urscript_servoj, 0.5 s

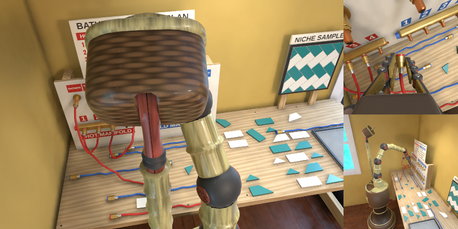R joints -14 6 16 91 -20 51 58, 658 77 273, 34 -19 -92, -54 -84 -3, 22. Torso joints 173. Base. Camera -318 268 1057, 73 -27 -62, -37 -93 -3
servoj([-0.2372, 0.1128, 0.2749, 1.5941, -0.3486, 0.8833, 1.0036])
rq_move(212)
set_torso([0.173])
set_base([0.000, 0.000, 0.0000])

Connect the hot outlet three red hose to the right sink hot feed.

servoj([-0.2696, 0.1704, 0.1917, 1.4559, -0.2240, 0.9743, 0.5911])
rq_move(254)
